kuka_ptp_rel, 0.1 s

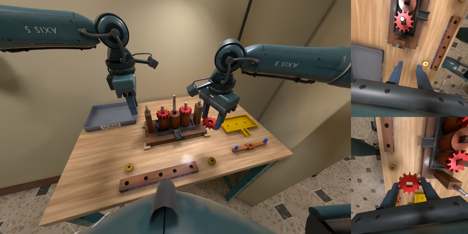R joints 108 42 -96 112 -75 91 -46, 404 -150 154, 0 0 -100, 90 43 0, 54. L joints 123 31 -109 99 -62 85 -17, 439 114 198, 0 0 -100, -98 -18 0, 34. Torso joints 263. Base. Head -4 42. Camera 113 -5 438, 74 -5 -67, -7 -100 0

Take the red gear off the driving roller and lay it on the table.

R: PTP_REL {A1 -1.48, A2 3.02, A3 -1.00, A4 3.18, A5 -2.23, A6 -1.23, A7 0.08}
R: GRIP(44.4)
L: PTP_REL {A1 -1.04, A2 -3.43, A3 0.55, A4 -4.01, A5 0.20, A6 0.30, A7 -0.36}
